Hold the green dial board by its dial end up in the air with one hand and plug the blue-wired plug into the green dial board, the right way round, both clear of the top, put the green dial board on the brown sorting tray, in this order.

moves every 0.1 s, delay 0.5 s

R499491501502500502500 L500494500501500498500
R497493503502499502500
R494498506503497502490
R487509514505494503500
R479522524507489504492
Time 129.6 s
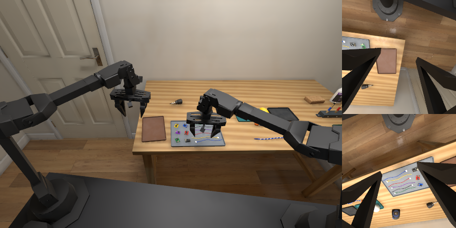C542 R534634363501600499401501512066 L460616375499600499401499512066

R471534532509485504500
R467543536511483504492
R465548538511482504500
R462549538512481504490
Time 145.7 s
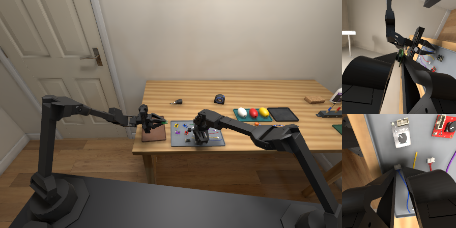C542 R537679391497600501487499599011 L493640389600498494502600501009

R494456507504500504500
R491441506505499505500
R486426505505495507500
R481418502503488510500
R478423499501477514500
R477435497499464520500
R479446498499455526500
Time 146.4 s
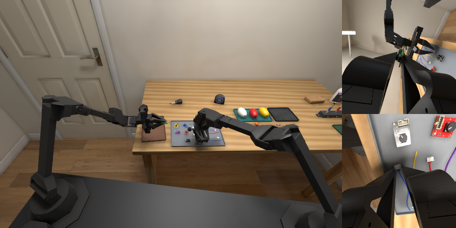C542 R537676390498600500486500599011 L493640389600498494502600501009

R482455501500451531500
R484461503502451535500
R483469503505452537500
R482476500508454538500
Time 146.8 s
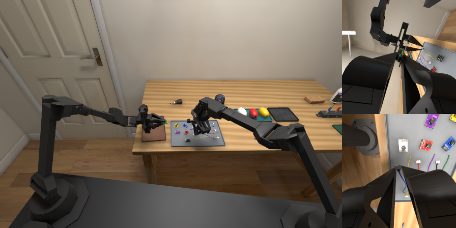C542 R532660390490599497470500595011 L493640389600498494502600501009

R481476499513457540500
R480475498517461542500
R479475500521465544500
R480478500524470544500
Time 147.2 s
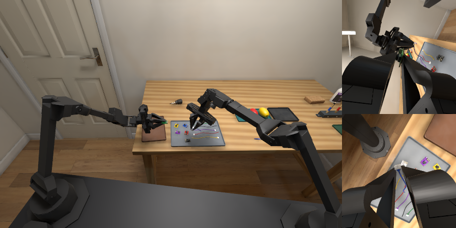C542 R526649389464592482425483563011 L493640389600498494502600501009

R482479501527475544500
R483478501530480542500
R484475502533486541500
R484470502536491539500
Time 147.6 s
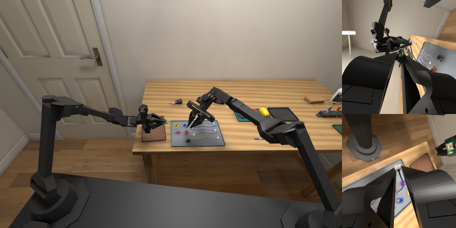C542 R520644388440574469420441515011 L493640389600498494502600501009

R484464503540495538500
R484460504542500535500
R484460503544504532500
R483461501544508528500
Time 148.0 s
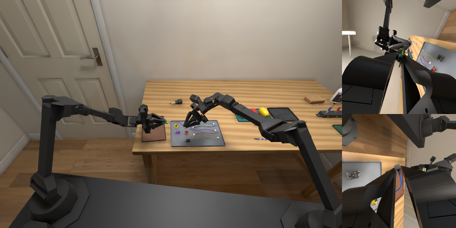C542 R515642388420550466458414471011 L493640389600498493502600501009

R482461499545511525500
R483461499544513521500
R485463500542515516500
R488464501535515512500
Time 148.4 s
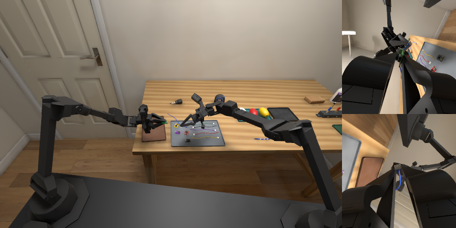C542 R510640389407528477494427432011 L493640389600498493502600501009

R492467501526512509500
R495470500517509507500
R499472500510505505500
hold
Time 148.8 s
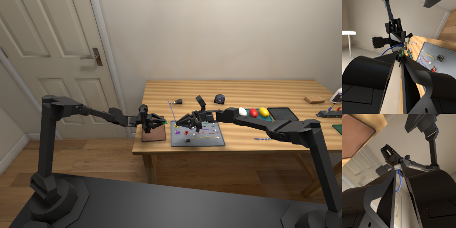C542 R505635389401511497500469405011 L493640389600498493502600501009

hold
R500475500
hold
hold
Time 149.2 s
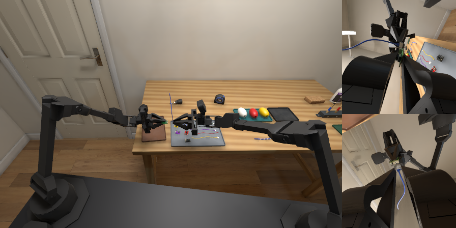C542 R502633389401504511489495401011 L493640389600498493502600501009

hold
hold
hold
hold
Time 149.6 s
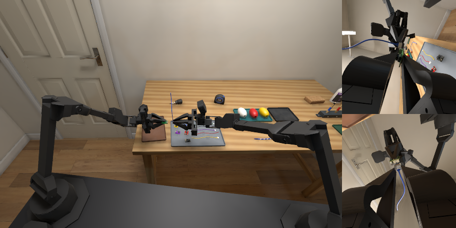C542 R502632390401503512488496401011 L493640389600498493502600501009

hold
hold
R494475502505500505500
R489474505507499507500
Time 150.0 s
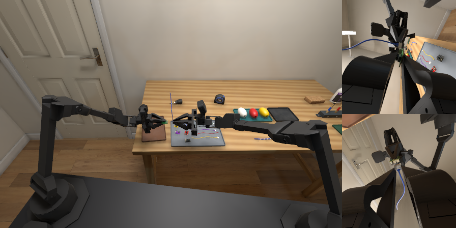C542 R502632390401503512488496401011 L493640389600498493502600501009

R484475506508498508500
R483483504507497508500
R485487503505497507500
R488486502505498506500
hold
R495487501
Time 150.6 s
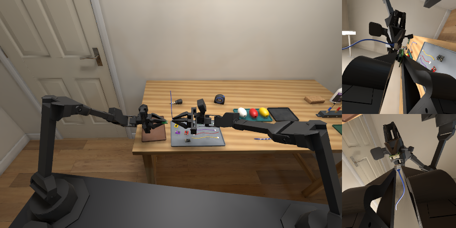C542 R501629391401500512488499401011 L493640389600498493502600501009

hold
hold
hold
hold
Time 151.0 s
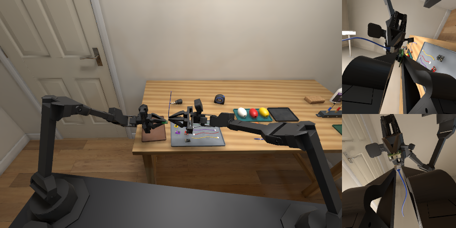C542 R497629392401495510490503401011 L493640389600498493502600501009

hold
R496492498501500502500
R495496497
R494497497501500501500
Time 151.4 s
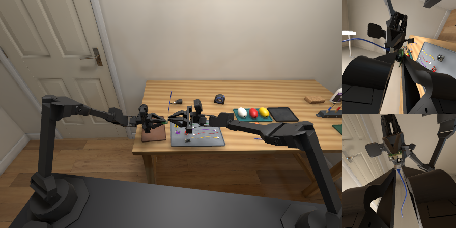C542 R497629392401494510490503401011 L493640389600498493502600501009

R495497497
hold
hold
hold
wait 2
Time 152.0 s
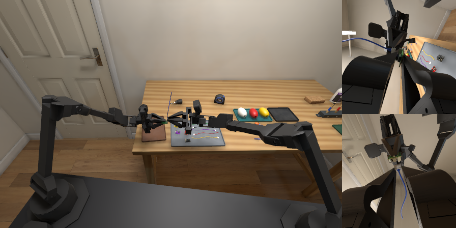C542 R496630391401494510490503401011 L493640389600498493502600501009

R501495501
R502497501501500502500
R502498501
R502499501
L501485500
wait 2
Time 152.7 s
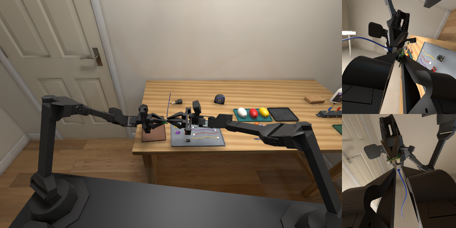C542 R495630391401494509490504401011 L493640389600498493502600501009

hold
hold
hold
hold
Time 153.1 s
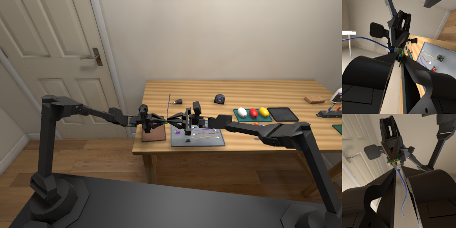C542 R495631391401493509491504401011 L493640389600498493502600501009

R502499502500501500500 L502482499503500497500
R502500503499501500500 L503478498504501496500
R502502503 L503475497504501495500
R503503504499501499500 L504472496505502494500
R503503504
R503503504499501499500 L504472496
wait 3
R502505502 L503470499505501494500
R501508500 L503467501506501493500
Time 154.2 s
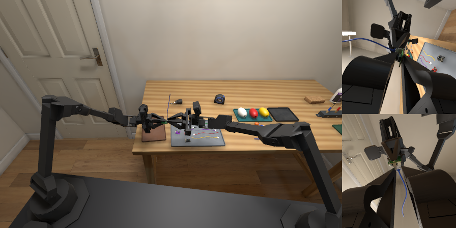C542 R495631391401493509491503400011 L493639389600497493503600502009

R499510498499500498500 L502464502506500493500
R498512497 L502462504507500492500
hold
R498513496
hold
R498513496
hold
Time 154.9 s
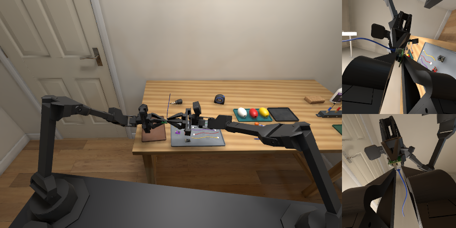C542 R495631391401493510490503401011 L493639389600497493503600502009

hold
hold
hold
hold
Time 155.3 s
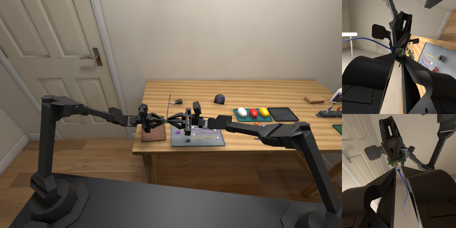C542 R495631391401492510490502401011 L493639389600496493504600502009

R498514496498499497500 L502462504
R498516496 L502460504507500492500
L502458504
R497517496497500497500 L501457504507500491500
hold
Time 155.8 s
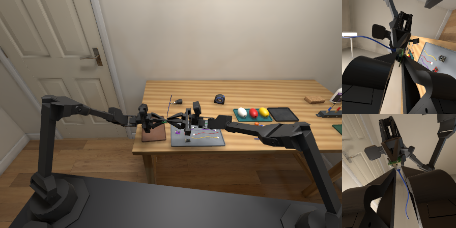C542 R495631391401492510490502401011 L493639389600496493504600502009

hold
L502458504
hold
hold
R498510497499499498500 L502466503506500493500
